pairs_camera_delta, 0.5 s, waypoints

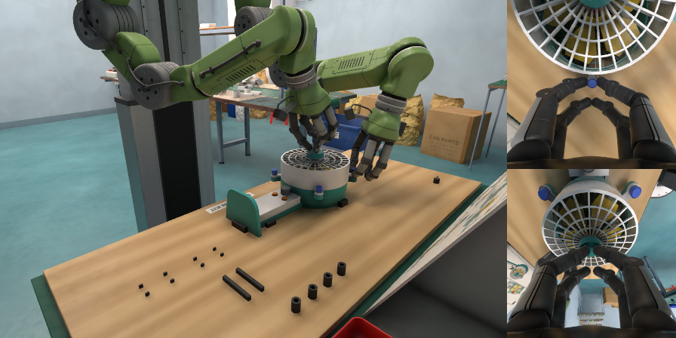R 145 -62 724, 32 74 59, -67 -27 69, 3, tips 18 -9 146, 18 10 146, -18 10 147, -18 -10 147. L 252 8 740, -25 90 37, 5 -37 93, 11, tips 19 14 146, 18 -13 146, -18 -6 146, -18 8 146. Base. Camera 351, -2 -93 -37

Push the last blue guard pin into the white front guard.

R: position x=-2 y=+6 z=+2 rotation rx=+0.0 ry=+0.0 rz=+0.1 grip=+1 thumb thumb_x=+0 thumb_y=-1 thumb_z=+1 index index_x=+0 index_y=+0 index_z=+1 middle middle_x=+0 middle_y=+0 middle_z=+0 ring ring_x=+0 ring_y=+0 ring_z=+0 | L: position x=+0 y=-11 z=-4 rotation rx=+0.0 ry=+0.6 rz=+0.0 grip=+9 thumb thumb_x=+0 thumb_y=+3 thumb_z=+1 index index_x=+0 index_y=-5 index_z=+1 middle middle_x=+0 middle_y=-10 middle_z=+0 ring ring_x=+0 ring_y=+9 ring_z=+1 | base forward=+0 left=+0 turn_left=+0.0
